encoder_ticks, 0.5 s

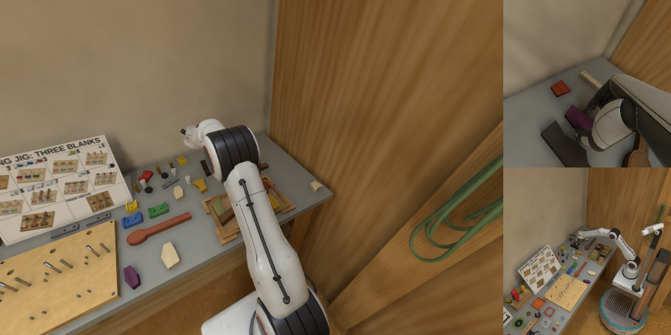R joints 1 40 80 -61 52 90, 809 -113 10, 20 6 -98, 34 -94 2, 18, tips 22 39 177, 22 95 178, 9 62 94, -14 58 84, -30 58 75. Torso joints 469. Base. Camera 16 116 672, 66 -36 -66, -48 -88 0
2057,2505,2959,1355,2644,3069,18,22,39,177,22,95,178,9,62,94,-14,58,84,-30,58,75,469,0,0,2048

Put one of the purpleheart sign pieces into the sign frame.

2066,2449,2978,1392,2634,2986,5,21,43,176,22,91,177,9,63,90,-14,60,80,-30,59,72,469,0,0,2048
